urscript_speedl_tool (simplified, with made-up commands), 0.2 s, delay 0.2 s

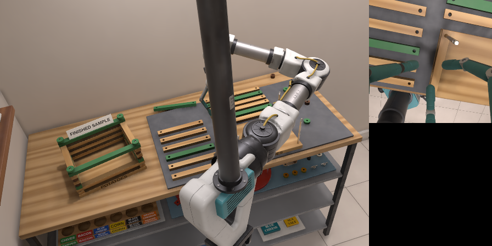R 39 953 1113, 0 100 -1, 100 0 -7, 42, tips 0 -28 200, 23 14 200, -23 14 200. Base. Camera 1144, -7 66 74, 99 11 0

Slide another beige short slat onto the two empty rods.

speedl(in_tool([0.033, -0.166, 0.119, -0.02, 0.02, 0.98]), a=5)
rq_move(194)
set_thumb([0.000, 0.000, 0.000])
set_index([0.000, 0.000, 0.000])
set_middle([0.000, 0.000, 0.000])
set_base([0.000, 0.000, 0.00])
